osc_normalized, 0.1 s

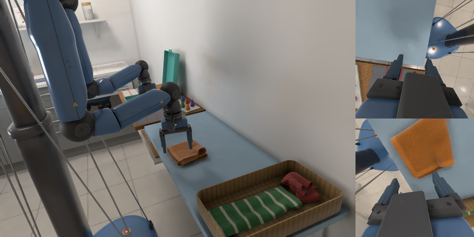R 366 -141 76, 0 0 -100, 97 -23 0, 90. L 369 266 110, 0 -42 -91, -100 0 0, 60. Base. Camera 144 -899 540, 27 88 -40, 93 -34 -11

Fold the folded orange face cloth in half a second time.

[0.006, -0.015, -0.010, 0.000, 0.000, 0.037, -0.92, 0.000, 0.000, 0.000, 0.000, 0.000, 0.000, -0.28, 0.000, 0.000, 0.000]
